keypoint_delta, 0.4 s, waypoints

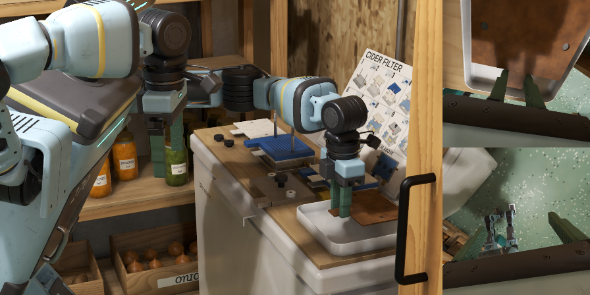R -100 446 1144, 0 100 0, -17 0 -99, 110. L 231 678 1411, -1 100 1, 32 1 -95, 29. Base. Camera 748, -1 35 94, 100 3 0

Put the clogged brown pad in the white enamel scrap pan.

R500500501 L501500499492500526510501472 B500500500
